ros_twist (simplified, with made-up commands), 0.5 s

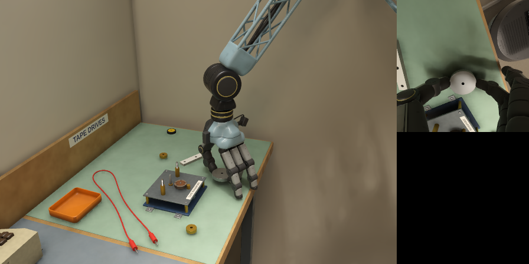R 619 -116 21, -1 0 -100, -86 51 1, 51, tips 0 -38 165, 30 94 176, 0 36 169, -30 95 176. Camera 361 792 610, 31 -85 -43, -94 -33 -2

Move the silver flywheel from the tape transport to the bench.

twist: {linear: {x: -0.001, y: 0.000, z: 0.001}, angular: {x: 0.00, y: 0.00, z: 0.02}}
gripper: {position: 0.054}
thumb: {thumb_x: 0.000, thumb_y: -0.025, thumb_z: 0.014}
index: {index_x: 0.000, index_y: 0.000, index_z: 0.000}
middle: {middle_x: 0.000, middle_y: 0.040, middle_z: 0.021}
ring: {ring_x: 0.000, ring_y: 0.000, ring_z: 0.000}
